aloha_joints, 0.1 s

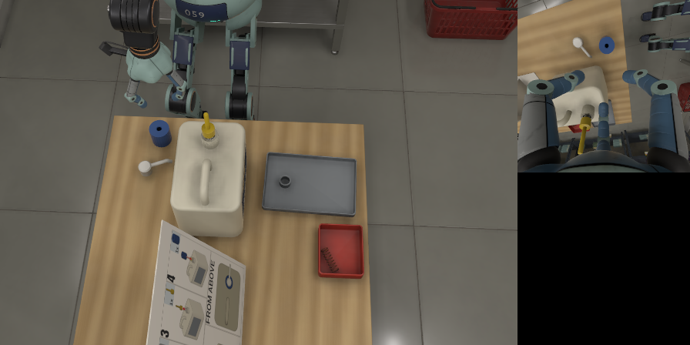R joints 0 16 91 0 63 -141, 486 1 239, -1 0 -100, -78 63 1, 64, tips 0 -40 147, 34 20 147, -35 20 146. Torso joints 231. Camera 1185 313 1310, -44 -6 -89, -12 99 -1
[-0.003, 0.285, 1.591, 0.000, 1.104, -2.459, 0.45, 0.000, -0.040, 0.147, 0.034, 0.020, 0.147, -0.035, 0.020, 0.146, 0.231]

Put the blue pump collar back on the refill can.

[0.030, 0.319, 1.692, 0.001, 0.968, -2.540, 0.45, 0.000, -0.040, 0.147, 0.034, 0.020, 0.147, -0.034, 0.020, 0.146, 0.231]
